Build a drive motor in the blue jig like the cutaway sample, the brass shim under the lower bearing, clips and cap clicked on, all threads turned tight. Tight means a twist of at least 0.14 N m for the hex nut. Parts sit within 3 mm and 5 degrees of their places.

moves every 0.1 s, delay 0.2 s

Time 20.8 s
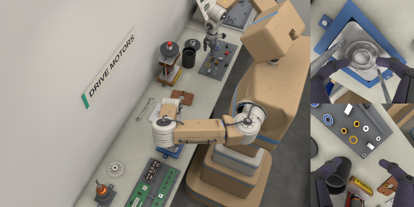C556 R567820546501600499536499407070t500451646i500538640e606722570 L511837424500600500466500594048t500533630i500468630e501738379

R506534514500488501500t500508492i500497496e504527505 L501439499e504455492
R504523509500493501500t500509489i500497499e502520503 L501434499e509448494
R502511504501496501500t500511488e501512501 L501435499e514446495
Rt500509494 L500433499e519445494
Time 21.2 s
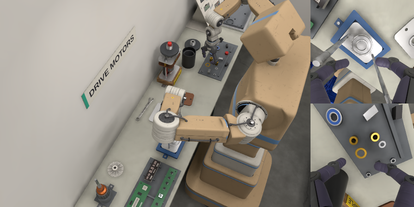C556 R569836552500600499554499416051t500462639i500530631e608734572 L511813424500600501466499594047t500532630i500468630e503720376

R501499499t500506501i500489496 L501433499e522450493
Rt500494505i500499500 L501433499e526453493
Rt500498498i500501500 L501440500e525461495
Rt500500495 L501448500e525466498
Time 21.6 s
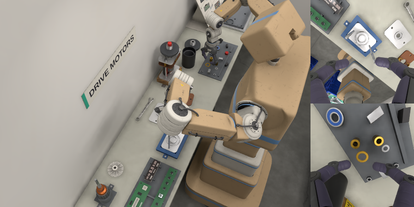C556 R570837553500600500556500417037t500470635i500523629e609735572 L511786424500600501466499594047t500532630i500468630e512699371

Rt500504495 L501460499e521473500
Rt500501499i500497499 L501473499e513484502
Rt500508498i500485494 L501486499
Rt500502500i500501501 L501494499
